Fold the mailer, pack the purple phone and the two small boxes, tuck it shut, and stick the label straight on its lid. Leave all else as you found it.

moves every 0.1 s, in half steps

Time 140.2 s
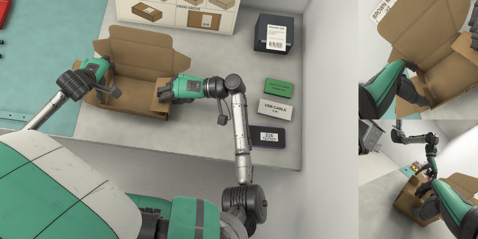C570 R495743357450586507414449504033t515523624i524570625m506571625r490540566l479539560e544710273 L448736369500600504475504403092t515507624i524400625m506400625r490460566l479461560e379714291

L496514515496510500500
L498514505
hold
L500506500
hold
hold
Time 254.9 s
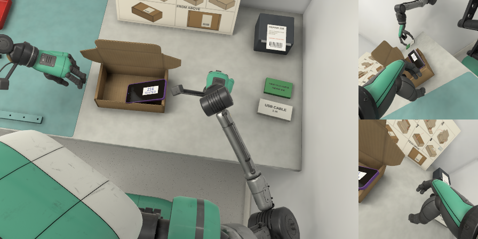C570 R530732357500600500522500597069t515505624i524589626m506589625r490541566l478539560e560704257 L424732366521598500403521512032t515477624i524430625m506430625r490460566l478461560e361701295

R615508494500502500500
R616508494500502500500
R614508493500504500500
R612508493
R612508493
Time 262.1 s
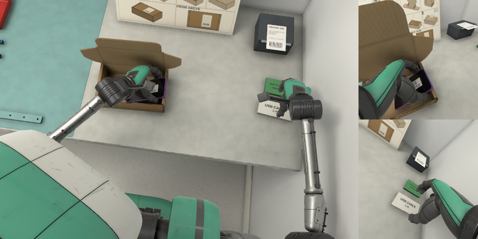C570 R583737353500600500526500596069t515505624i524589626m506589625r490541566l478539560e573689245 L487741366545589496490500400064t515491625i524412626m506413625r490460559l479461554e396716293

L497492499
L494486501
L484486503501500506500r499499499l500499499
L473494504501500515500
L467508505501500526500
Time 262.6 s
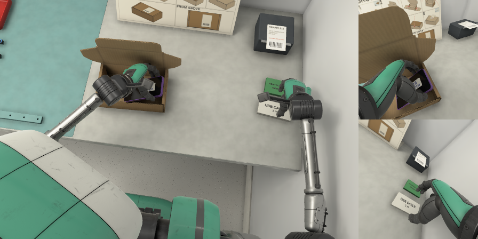C570 R583737353500600500526500596069t515505624i524589626m506589625r490541566l478539560e573689245 L484739367541591496490500400064t515491624i524412626m506413625r490459557l479459552e395716294

L466518503502500532500r500498499l500499499
L473526504504500536500
L482530504504500536500
L490532502503500534500
L495530503504500531500
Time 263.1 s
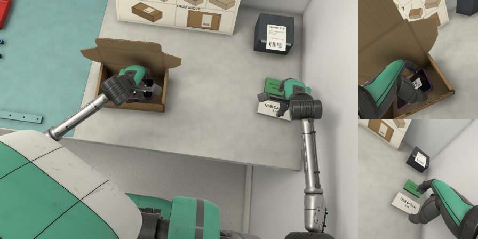C570 R583737353500600500526500596069t515505624i524589626m506589625r490541566l478539560e573689245 L477746368514599499491500400064t515491624i524412626m506413625r490457556l478458551e397714298

L496528502503500525500
L498522501502500519500
L498518501
L500514500500500504500
L500512500
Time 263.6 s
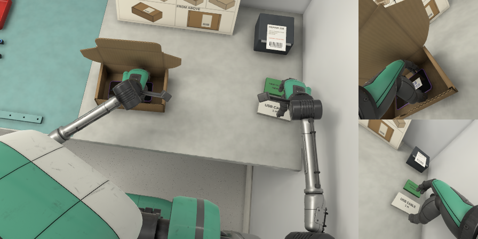C570 R583737353500600500526500596069t515505624i524589626m506589625r490541566l478539560e573689245 L476752369500600500491500400064t515491624i524412626m506413625r490457556l478458551e400713299

L499510498
hold
hold
hold
L500504500t501475497i499513499m500512498
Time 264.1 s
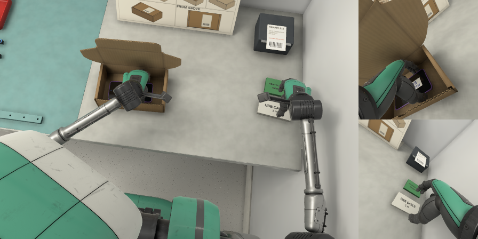C570 R583737353500600500526500596069t515505624i524589626m506589625r490541566l478539560e573689245 L476753369500600501491501400064t515492624i524412626m506413625r490457556l478458551e400713299

Lt500492500i500504500m500504500
Lt500501500i500499500m500499500
Li500498500m500498500
Lt500501500i500497500m500497500
Lt500501500i500497500m500497500
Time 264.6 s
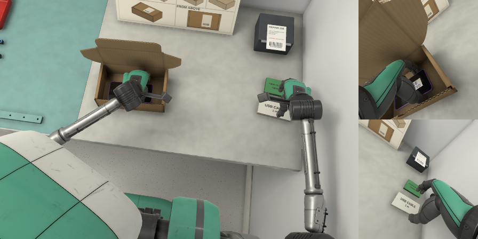C570 R583737353500600500526500596069t515505624i524589626m506589625r490541566l478539560e573689245 L476753368500600501491501400069t515495624i524411626m506411625r490457556l478458551e400713299

Lt500504499i500494500m500494500r500501501l500501501
Lt500504500i500493500m500494501r500501502
Lt500502500i500493500m501494501r500502506l501502505
Lt500502500i500499500m501494501r500501504l501501504
Lt500501500m500498501r500501508l501501507
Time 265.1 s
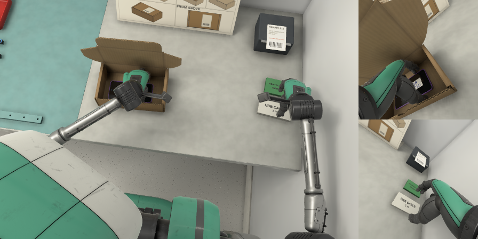C570 R583737353500600500526500596069t515505624i524589626m506589625r490541566l478539560e573689245 L476753369500600501491501400076t515497624i524403626m506408625r490459561l479460555e400713299

Li500504500m500500501
Li500503500m500501500
Li500503500
R501514502 L499492498500500500500t500495500i499500500m500503500r500500499l500500499
R501538502 L499472498502500499500t501490500i500502500m500505500r500500497l500500497
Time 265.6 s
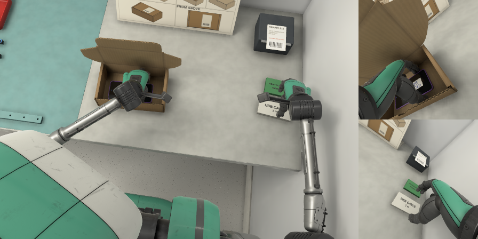C570 R583739353500600500526500596069t515505624i524589626m506589625r490541566l478539560e573690245 L476752368500600501491501400071t515495625i523407626m506410625r490459566l479461559e400713299

R501558502500498500500 L496448497510500498500t500501500i500501500m500499500r500501500l500501500
R502566499 L488428494521500497500r500500501l500500501e473496504
R502556499 L476418487520502500500m500497500
R500540500 L459414479509502500500
R500524500 L448428478500512500500
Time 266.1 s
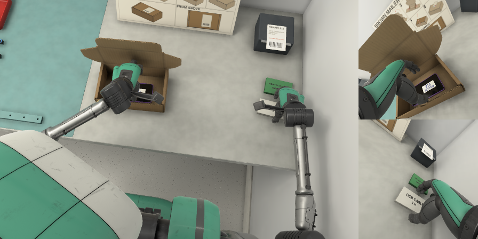C570 R583752354500600500526500597069t515505624i524589626m506589625r490541566l478539560e570694246 L470733366502599512490512401073t515497625i523409626m506409625r490460566l478461559e394713300

R500520500 L443456483497524499500
R500516500 L442478490500536500500
R500508500 L444488493502540499500
L445490495502542499500
L446492494501540497500
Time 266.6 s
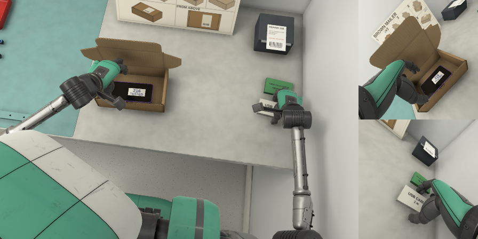C570 R583755354500600500525500597069t515505624i524589626m506589625r490541566l478539560e569696247 L456728364506599512459513410074t515497625i523409626m506409625r490459566l478461559e374709296

L446492494503540496500
L448494494503540496500e416452482
L447494496504540498500
L447492496504540498500
L450494497501540497500
